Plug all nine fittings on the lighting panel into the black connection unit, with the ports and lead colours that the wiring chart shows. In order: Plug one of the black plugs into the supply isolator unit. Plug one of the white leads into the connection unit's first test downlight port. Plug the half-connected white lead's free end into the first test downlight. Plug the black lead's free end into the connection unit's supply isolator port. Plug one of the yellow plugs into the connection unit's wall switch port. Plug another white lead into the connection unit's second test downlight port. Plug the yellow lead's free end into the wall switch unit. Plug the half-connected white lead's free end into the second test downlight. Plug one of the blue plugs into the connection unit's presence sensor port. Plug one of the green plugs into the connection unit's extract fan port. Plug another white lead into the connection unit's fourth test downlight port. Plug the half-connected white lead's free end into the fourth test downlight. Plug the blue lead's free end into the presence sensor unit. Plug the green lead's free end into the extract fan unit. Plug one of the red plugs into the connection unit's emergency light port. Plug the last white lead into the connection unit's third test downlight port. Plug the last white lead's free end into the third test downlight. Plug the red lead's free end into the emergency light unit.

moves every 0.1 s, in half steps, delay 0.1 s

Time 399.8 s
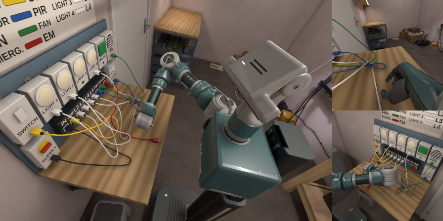C546 R484676407456578544570499572008t515530624i516563625m507543573r490541566l479540559e521601426

R473506543491556492500t501508498i501491498m499500499r500500499l500500499
R473506543488558493500t500496502i499505502m500500502r500500501l500500501e492504494
R475506543487558494500t500502500i500498500m500501500r500501500e487490490
R475506542488554497500t499495502i499506502m500500501r500500501e485494489
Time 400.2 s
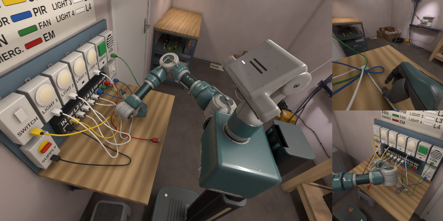C546 R480678416481584551593499538005t515532624i516561625m506543574r490540566l479539559e519601425

R481514533490542498500e487504490
R489524521492528499500t500497501e490518493
R496528509i500502500
R500524500
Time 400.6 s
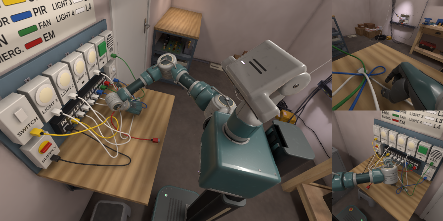C546 R477682421493587549599499516009t515530625i515564626m506543574r490540566l479539559e517603424

R503516497502500501500
hold
R503502499
hold
Rt499503500i500497500
R502504501t499505500i500495500
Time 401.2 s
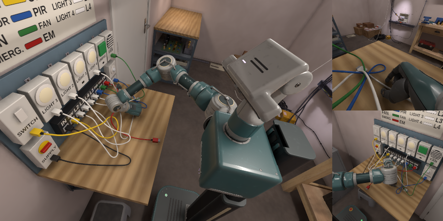C546 R477684421493587550599499516009t516530625i515564626m506543574r490540566l479539559e517604423

Rt499506500i500495500
R503506499t499506500i500494500
Rt499506500i501494500
Rt499507499i501494500
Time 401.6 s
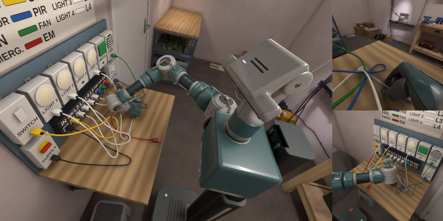C546 R476684421492586550599500516003t517533625i516558626m506543574r490540566l479539559e516604423

Rt498508499i501493499
Rt498508499i501494499
R505504498t498507499i501495499
R508504486t498509499i501495499
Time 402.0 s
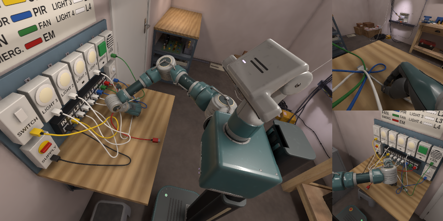C546 R476684421492586550599500516000t518537626i517552626m506543574r490540566l479539559e516604423

R508504471
R508502451t497508499
R507500440t497510496i501492497m500500499r500500499
R513500436498508499500t498518493i503482493m500500497r500500497l500500497
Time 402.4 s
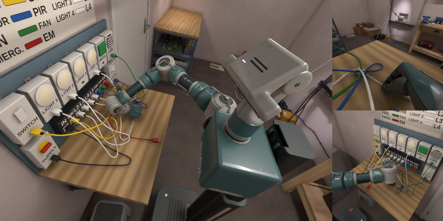C546 R477684415493586550599500516000t518541626i517552626m506543574r490540566l479539559e514605421

R523500442498518499500t499525490i504476489l501500497e484496487
R533498460500526500500m500500497r500500497e489488491
R538498477501530498500m500500497r500500497l501501498e501488503
R541500487498534499500m500500497l501500498
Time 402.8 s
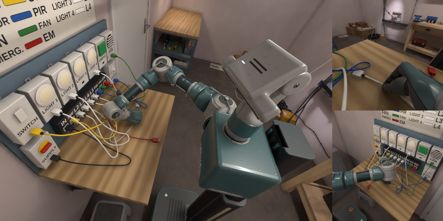C546 R482684405499586550600499503000t518542626i517550625m506543571r490540563l479539557e512604420

R540500493498534499500t499518493i503484493m500500497r500500497l500500498
R540500498500534500500t499521492i503482492m500500497r500500497l500500498
R538500503500532500500t499523491i504480491m500500497l500500498
R536500513500532500500t499525490i504477489m500500497r500501497l500501498
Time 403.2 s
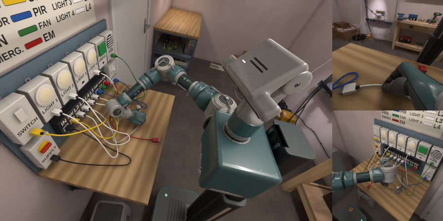C546 R490684405511586549598499479000t518542626i517551626m506544567r490540559l479540554e517604424

R534500521500534500500m500500497l500501498
R533500525500534500500m500501498
R530500526500532500500r500501499l500501499
R527500523501526498500m500501499l500501499
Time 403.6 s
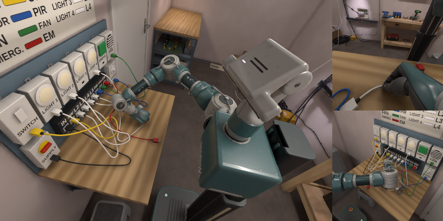C546 R496684408521587546591500459000t517542626i517551625m506544564r490541557l478541552e523605428

R521500518501520498500r499501499
R512500507500512500500r499501499
hold
Rr500501499
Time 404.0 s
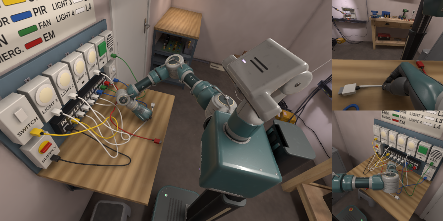C546 R501684412528586542584499446000t517542626i517551626m506545563r490542556l478542551e528605431

hold
Rr500501500
hold
Rt500524490
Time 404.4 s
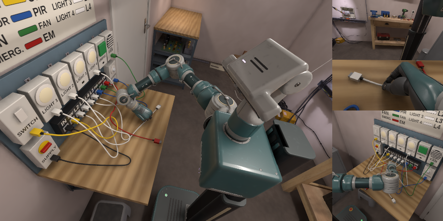C546 R501684412528586542584499446000t517542626i517551626m506545563r490543556l478542551e528605431

R503502499t500518493i503484493m500500502r500500501l500499501
R503504499t499501498i500501499m500499506r500500504l501499504
Rt498487499i498516501m500498508r500499506l501498507
R501500498t498485499i498517500m500500506r500498508l501499504
R504492502t497481499i498517500m500500502
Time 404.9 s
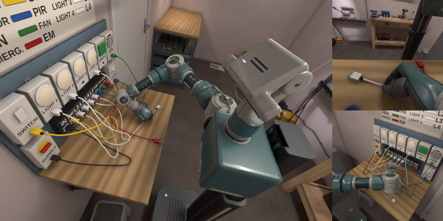C546 R501684412528586542584499446003t516534624i516561626m506543570r490542562l479540557e528605431

R508482508t498485499i499512499m500500502r500498503l500500502
R515472522505498498500t499494500i500504500m500500503r500500502
R520466535511498494500t500501500i500499500m500500502r500500501
R526470546517498490500m500500502l500500501
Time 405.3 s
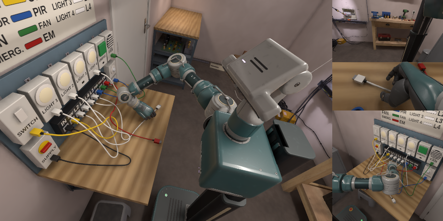C546 R503679417529584545584499447020t514522624i515571625m506543573r490541566l478540558e531603433

R528478551521498487500i500497500
R523486543518498488500t500502500
R516490529515498491500l501499501
R510494513
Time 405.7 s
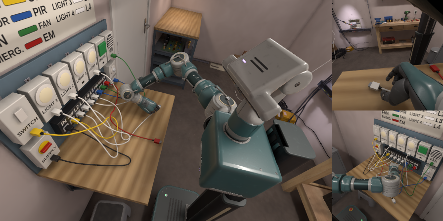C546 R508675426535576555585499448016t515525624i515569625m506543574r490541566l478539559e534602434

hold
hold
hold
R505504504e498498499
R510512511500502500500e502502501
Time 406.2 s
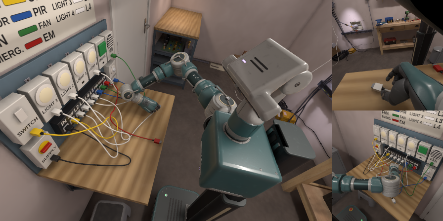C546 R508676427535575556585499448016t515526624i515569625m506543574r490540566l479539560e534602434

R515524520e507504503
R518532523500502500500
R514530517
R508524506
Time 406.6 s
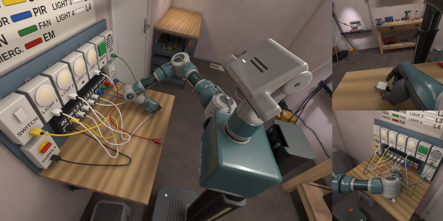C546 R511681432536575556585499447016t515526624i515569625m506543574r490540566l479539560e535604435

R504512500
hold
hold
R501500498t500501500i500497500
Rt500504500i500495500
